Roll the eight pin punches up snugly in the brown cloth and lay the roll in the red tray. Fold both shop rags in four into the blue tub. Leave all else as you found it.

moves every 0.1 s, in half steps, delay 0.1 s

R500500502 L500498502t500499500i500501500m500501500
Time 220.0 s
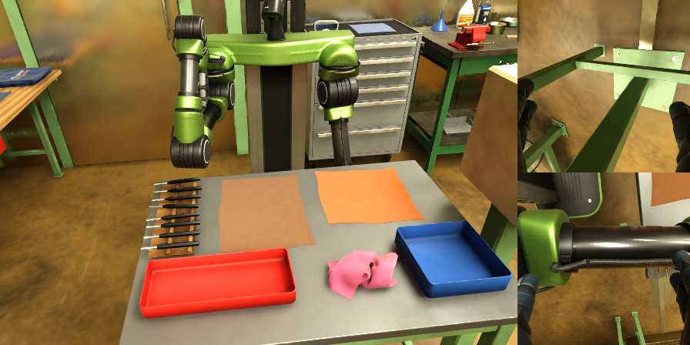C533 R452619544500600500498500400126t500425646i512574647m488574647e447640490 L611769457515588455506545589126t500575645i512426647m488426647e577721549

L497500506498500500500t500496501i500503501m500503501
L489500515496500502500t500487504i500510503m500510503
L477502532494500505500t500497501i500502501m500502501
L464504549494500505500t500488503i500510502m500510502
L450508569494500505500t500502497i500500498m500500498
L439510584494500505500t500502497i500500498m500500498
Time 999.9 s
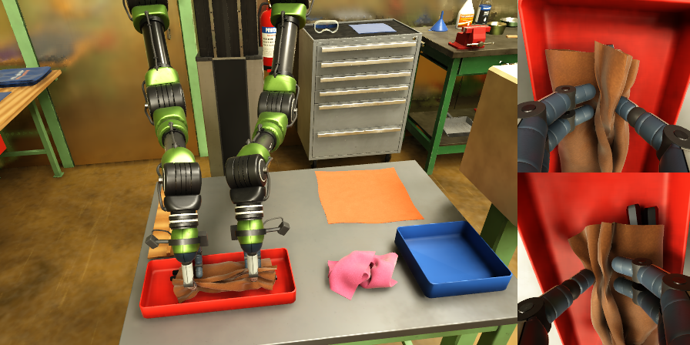C533 R459671396500600500494500600017t500482646i512517646m488517647e434605497 L493671402500600500506500400018t500518646i512484647m488483647e511616504

Rt500498500
hold
hold
hold
hold
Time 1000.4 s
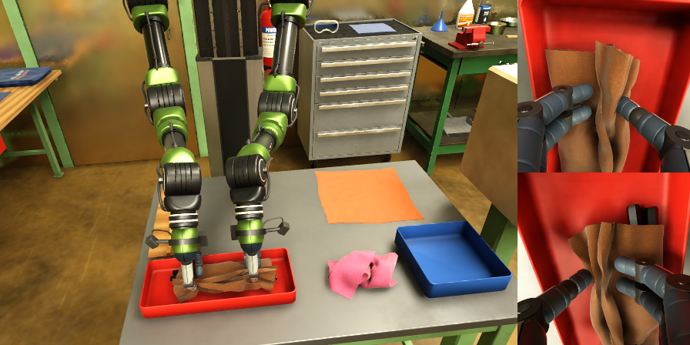C533 R459671396500600500494500600022t500480646i512519647m488519647e434605497 L493671402500600500506500400022t500520646i512481647m488481647e511616504

hold
hold
L500496504
hold
hold
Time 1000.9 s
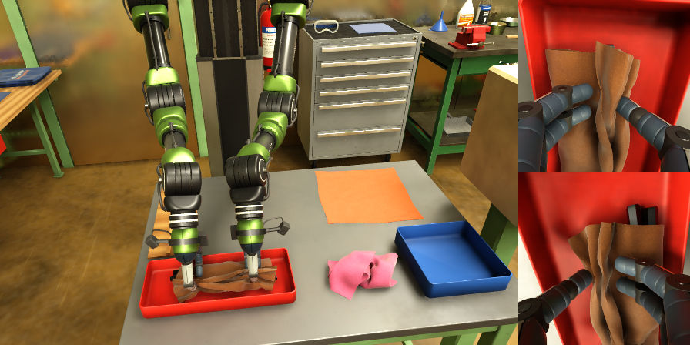C533 R459671396500600500494500600022t500480646i512519647m488519647e434605497 L493671402500600500506500400022t500520646i512481647m488481647e511616504

L500498502
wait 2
R498496502t500499500i500501500m500501500 L500492502t500501500
R498492504t500497500i500502500m500502500 L500486502i500499500m500499500
R499488506i500502500m500502500 L500482502
R499486508t500497500i500503500m500503500 L500480500t500498500i500501500m500501500
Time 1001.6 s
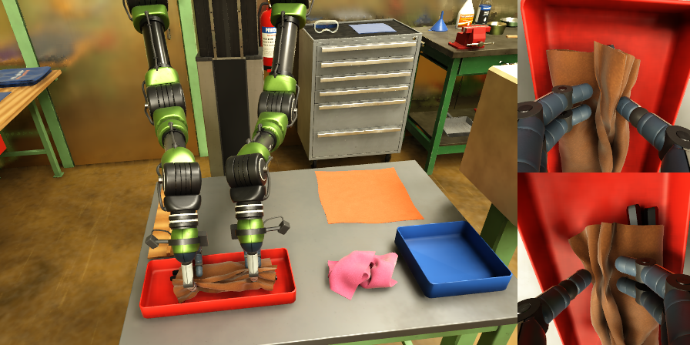C533 R459671396500600500494500600024t500479646i512520647m488520647e434605497 L493670402500600500506500400023t500521646i512481647m488481647e511616504

R499486508 Lt500498500m500502500
R501488506
R500492504
hold
hold
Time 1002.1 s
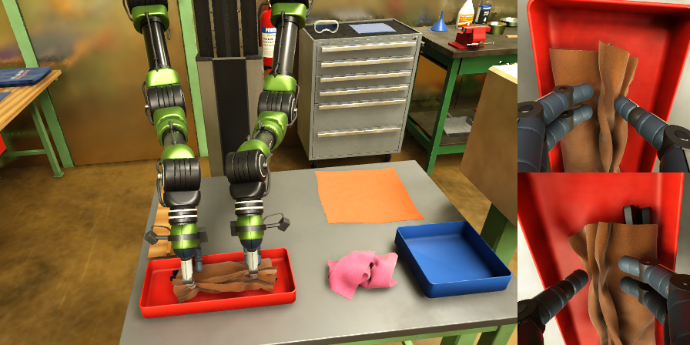C533 R459669397500600500494500600030t500476646i512523647m488523647e434606498 L493668402500600500506500400020t500519646i512481647m488482647e511616504

Lt500497499i500502499m500502499
Lt500493497i500505498m500505498
Lt500498500i500501500m500501500
Lt500494498i500505499m500504499
Lt500488495i500510497m500509497
Lt500499500i500500501m500500501
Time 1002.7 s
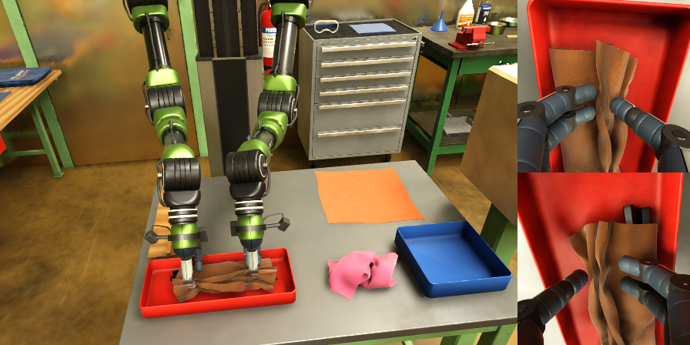C533 R459668397500600500494500600030t500476646i512523647m488523647e434606498 L493668402500600500506500400012t500514645i512485646m488485646e511616504

Lt500496499i500503499m500504499
Lt500508504i500496502m500497502
Lt500501502i500502501m500502501
Lt500500502
Lt500497501i500504501m500504501
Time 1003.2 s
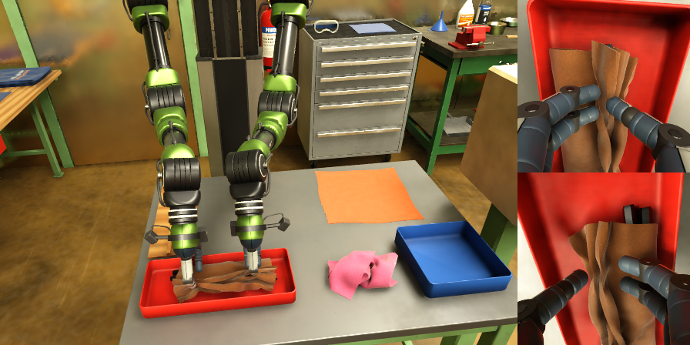C533 R459668397500600500494500600030t500476646i512523647m488523647e434606498 L493668402500600500506500400007t500512645i512488646m488488646e511616504

Lt500496500i500504500m500504500
Lt500495500i500505500m500505500
Lt500495500i500505500m500505500
Lt500495500i500505500m500505500
Lt500495500i500505500m500505500
